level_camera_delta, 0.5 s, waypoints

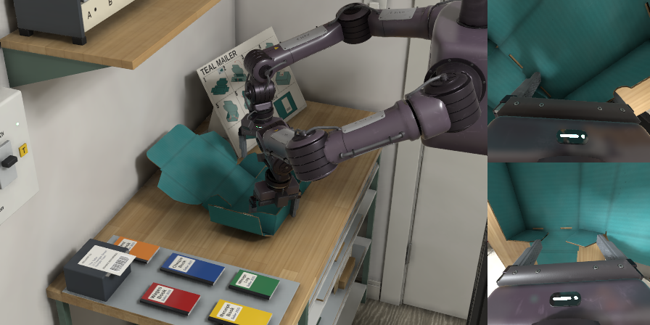R 47 1111 1830, 5 100 -2, -93 5 37, 110. L 67 1184 1632, -8 98 15, 93 2 37, 110. Base. Camera 1199, 0 53 85, 100 1 0

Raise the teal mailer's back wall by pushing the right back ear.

R542501486499505498492 L501512499501499497501 B500500500
